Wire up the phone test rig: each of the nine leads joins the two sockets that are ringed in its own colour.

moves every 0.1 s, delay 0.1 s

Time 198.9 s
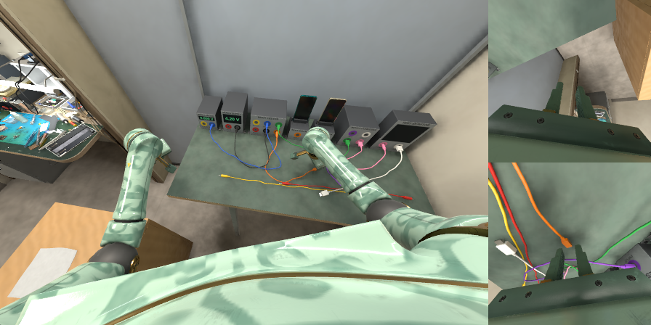C557 R585657346539591511473500596022e592601275 L414635341467587538425500434026e430606251 E489557

R500513497500489500500
R500512498500494500500
R500507500
hold
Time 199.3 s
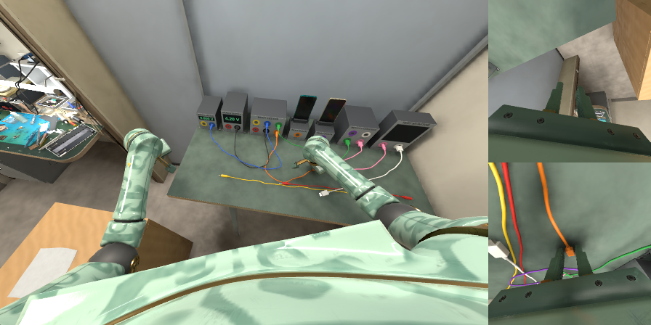C557 R585663346537591517458500591022e595600272 L414635341467587538425500434026e430606251 E489557

R500504500500500501496
hold
R500504500500500500480
hold
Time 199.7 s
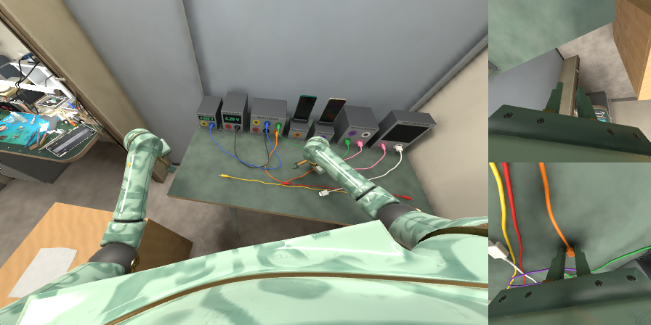C557 R585663346537591517458500591018e596600273 L414635341467587538425500434026e430606252 E489557

hold
hold
R500497501500499501500
R500485501500498501500
R500469501500497500500e510494500
